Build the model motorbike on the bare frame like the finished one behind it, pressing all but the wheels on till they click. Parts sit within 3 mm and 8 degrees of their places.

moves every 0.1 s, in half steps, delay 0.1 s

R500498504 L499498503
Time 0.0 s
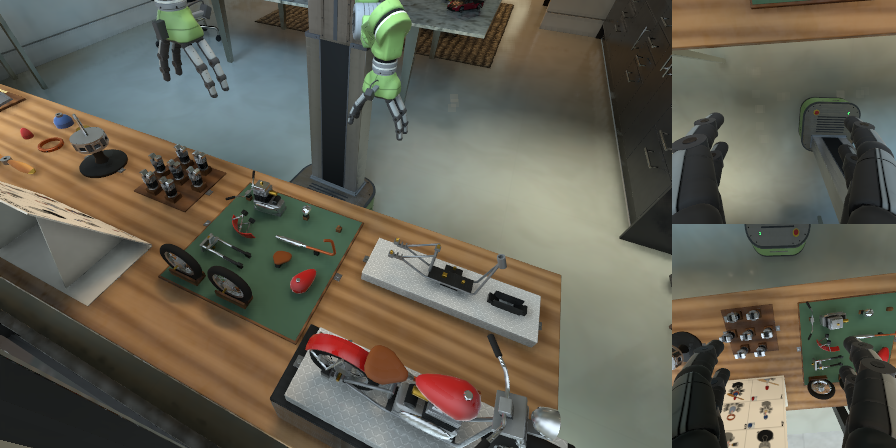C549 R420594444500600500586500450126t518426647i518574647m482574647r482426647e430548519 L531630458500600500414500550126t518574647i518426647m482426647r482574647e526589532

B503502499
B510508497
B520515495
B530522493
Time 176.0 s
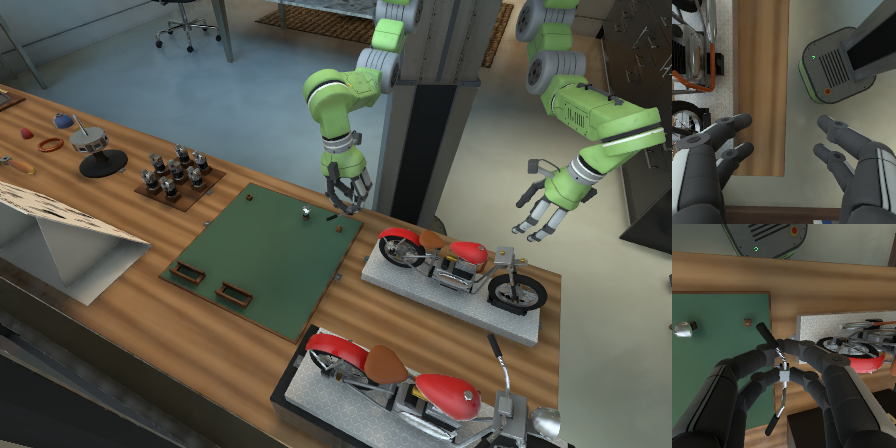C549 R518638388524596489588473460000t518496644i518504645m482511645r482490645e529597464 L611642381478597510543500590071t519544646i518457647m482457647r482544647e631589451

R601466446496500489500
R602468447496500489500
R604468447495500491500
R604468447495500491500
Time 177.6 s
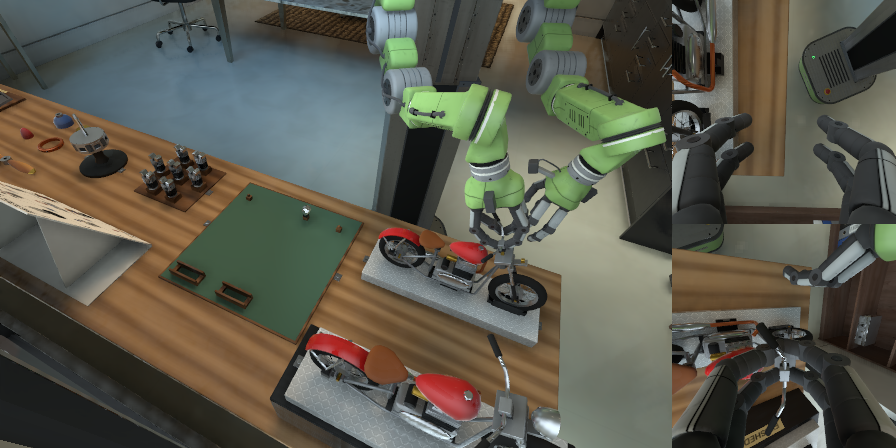C549 R582625354541589480581454464000t518496644i518504645m482511645r482490645e542595439 L611642381478597510543500590071t519544646i518457647m482457647r482544647e631589451

hold
R499498503
hold
R499500503497500499500
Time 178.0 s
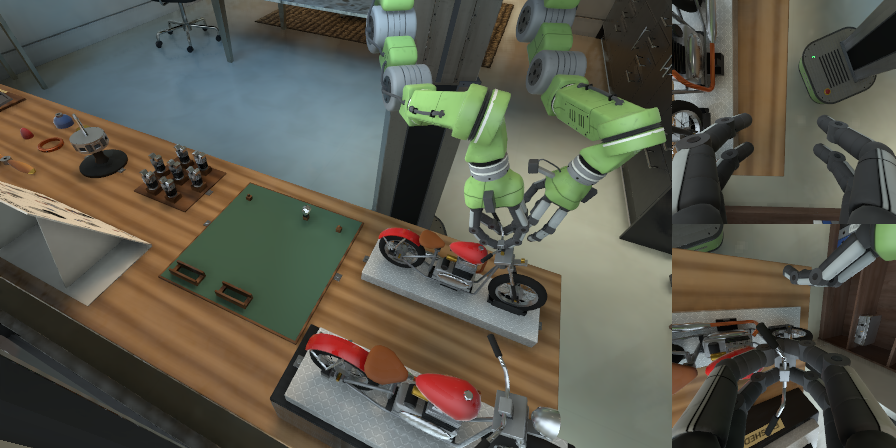C549 R581625355541589480581454464000t518496644i518504645m482511645r482490645e542594439 L611642381478597510543500590071t519544646i518457647m482457647r482544647e631589451

R501502502495500498500
R501506502
R503508501
R504508500
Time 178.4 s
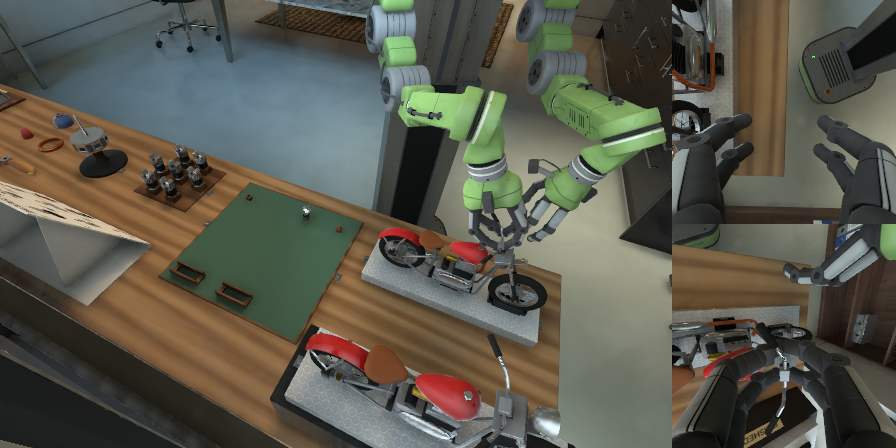C549 R582626354542588478581453465000t518496644i518504645m482511645r482490645e542595440 L611642381478597510543500590071t519544646i518457647m482457647r482544647e631589451

R504508500
R504508499
R504506499
hold
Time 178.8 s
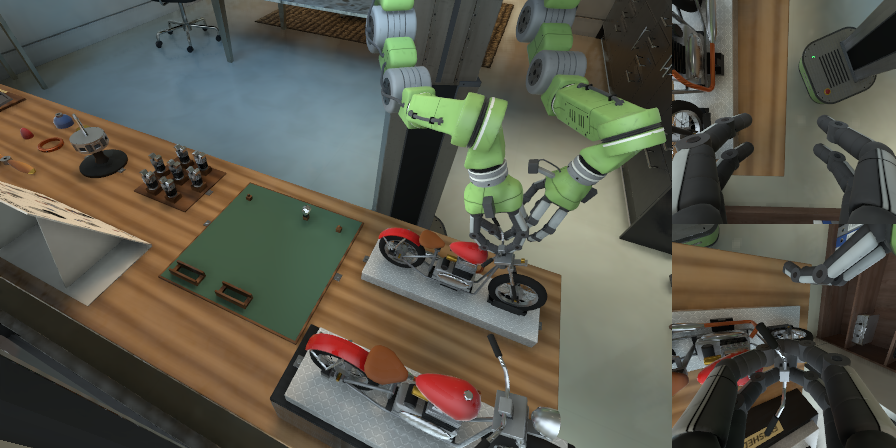C549 R583628354542588478581453465000t518496644i518504645m482510645r482490645e542595440 L611642381478597510543500590071t519544646i518457647m482457647r482544647e631589451

hold
R501504502
hold
Rt500531476i500455460m500453460r500547461
Rt500513492i500479488m500478489r500522489
Rt500499500i500500501m500500501r500500501
Rt500499500i500501500m500501500r500499500
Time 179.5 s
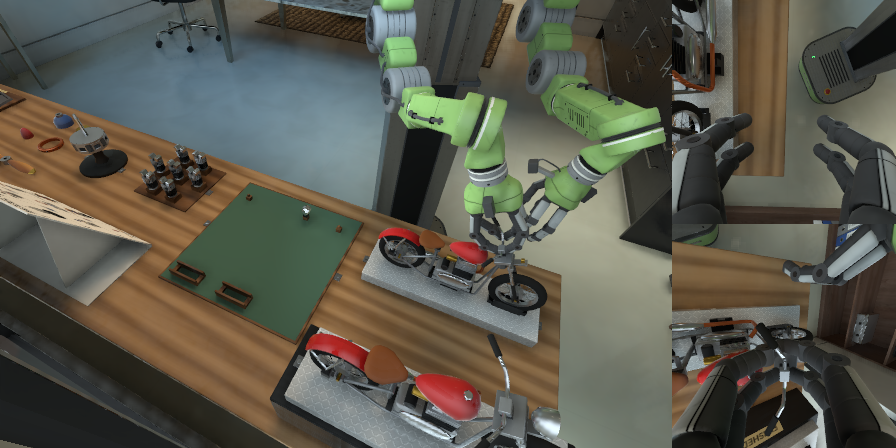C549 R583628354542588478581452465000t518495644i518504645m482511646r482489646e542596440 L611642381478597510543500590071t519544646i518457647m482457647r482544647e631589451

Rt500499500i500502500m500501500r500499500
Rt500499499i500502499m500501499r500499499
Rt500496500i500505500m500504500r500496500
Rt500491501i500511501m500509500r500491500
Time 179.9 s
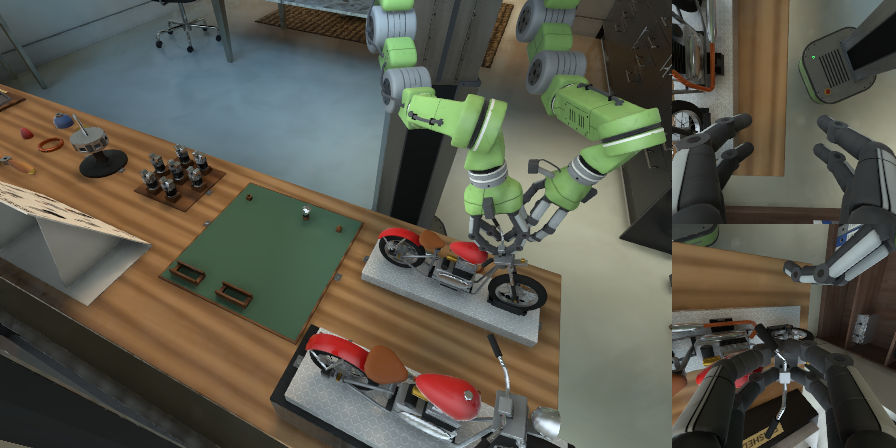C549 R583629354542588478581453465000t518492645i518507645m482514646r482487646e542596440 L611642381478597510543500590071t519544646i518457647m482457647r482544647e631589451

Rt500490501i500511501r500489500
Rt500492502m500504501r500489501
R499500503t500496501i500505500r500489501
Rt500498501m500499500r500489502
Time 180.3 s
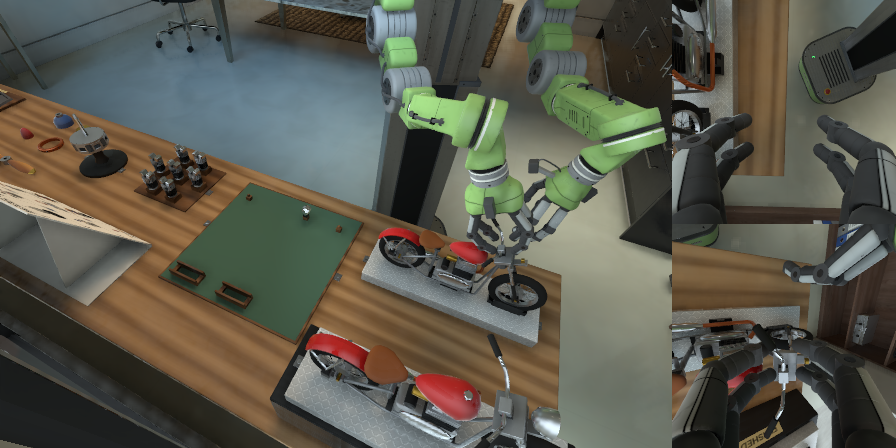C549 R583628354542588478581453465020t518482646i518518646m482521647r482482645e542595440 L611642381478597510543500590071t519544646i518457647m482457647r482544647e631589451

hold
Rt500499500r500489503
hold
Rr500489503
Rr500489503
R494502502502502499500r500489503
R486496492
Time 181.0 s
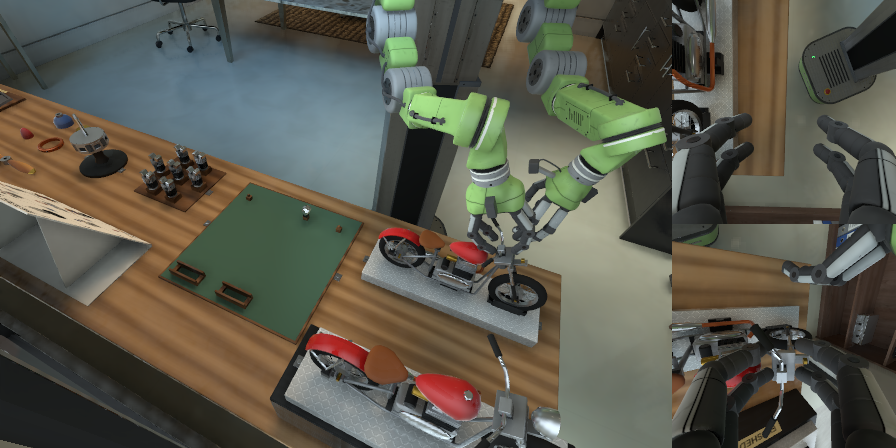C549 R583628354542588478581453465024t518480647i518520646m482520646r482480646e542595440 L611642381478597510543500590071t519544646i518457647m482457647r482544647e631589451

R478488483r500488502
R476480488
R482472498r500502499
R491478505r500509498
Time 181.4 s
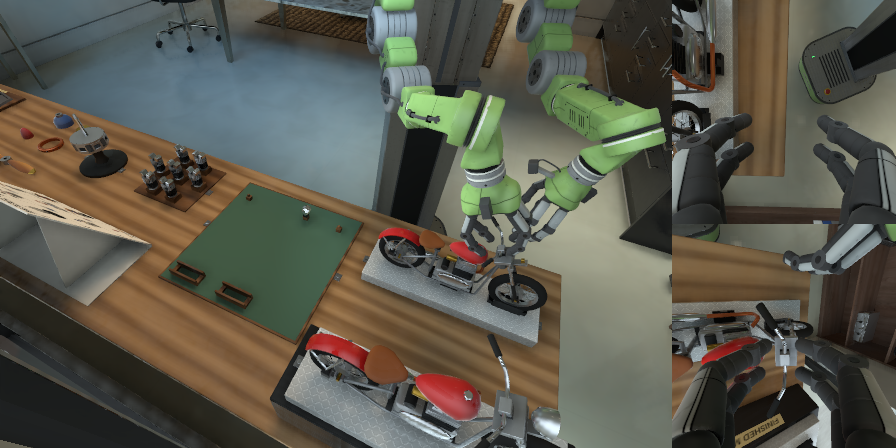C549 R579624351542588479581453464024t518480647i518520646m482520646r482469648e541593437 L611642381478597510543500590071t519544646i518457647m482457647r482544647e631589451

R498488505r500510498
Rr500507499
hold
hold
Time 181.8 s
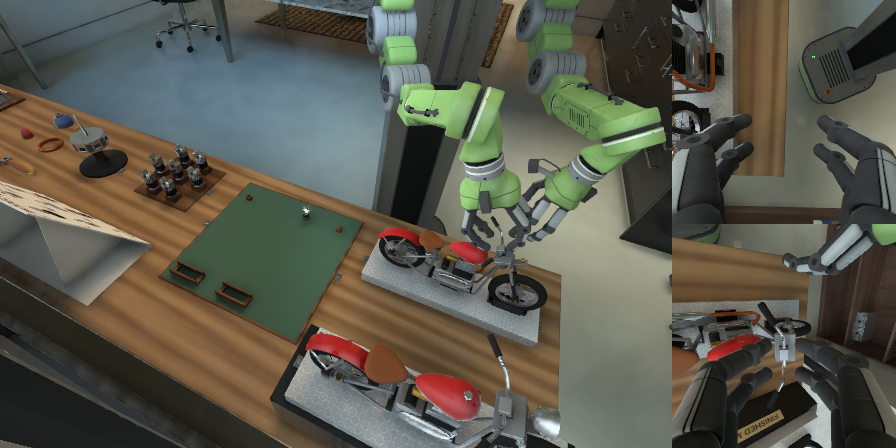C549 R579623351542588478581453464024t518480647i518520646m482520646r482479646e541593437 L611642381478597510543500590071t519544646i518457647m482457647r482544647e631589451

hold
R498500501
hold
hold
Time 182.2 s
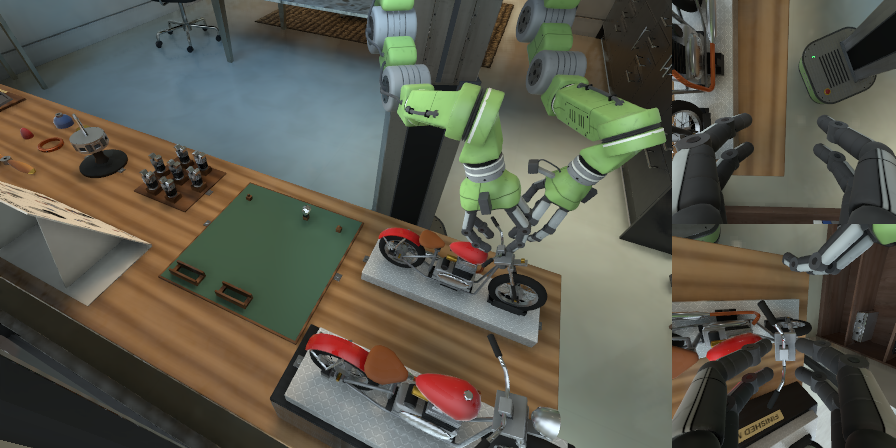C549 R578623351542588478581453464024t518480647i518520646m482520646r482480646e541593437 L611642381478597510543500590071t519544646i518457647m482457647r482544647e631589451

R499496503493484505500t500502500i500499500m500498500r500502500
R501492502487466510500t500505500i500496500m500496500r500504500
R503490501479448512500m500496500r500504500
R504488499474434516500t500505500i500496500m500496500r500504500
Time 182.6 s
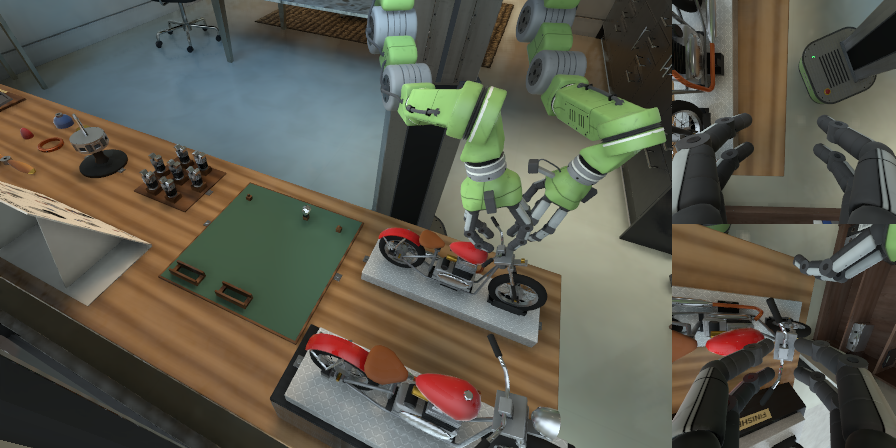C549 R579622351542589480589456489017t518484647i518517646m482517646r482482646e541592436 L611642381478597510543500590071t519544646i518457647m482457647r482544647e631589451

R504488499471424520500t500505500i500496500m500496500r500505500
R506490498468418523500t500505500i500496500m500496500
R509494496468416521500t500505500i500496500m500496500r500505500
R511500496468416521500t500505500i500496500m500496500r500505500
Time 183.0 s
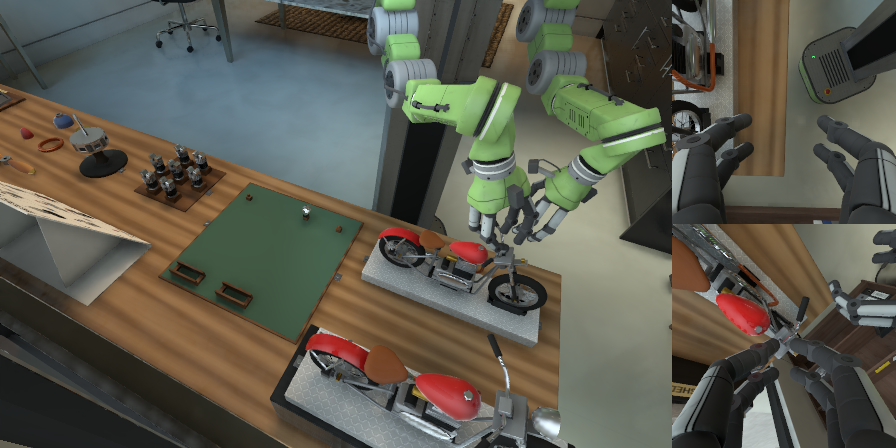C549 R580620350539591484582474551007t518490647i518513646m482513646r482487646e543588433 L611642381478597510543500590071t519544646i518457647m482457647r482544647e631589451

R512502498471424520500t500505500i500496500m500496500r500505500
R510502498475436518500t500505500i500496500m500495500r500505500
R507502497479452512500t500503500i500496500m500495500r500505500
R506502500486466508500i500496500m500495500r500505500
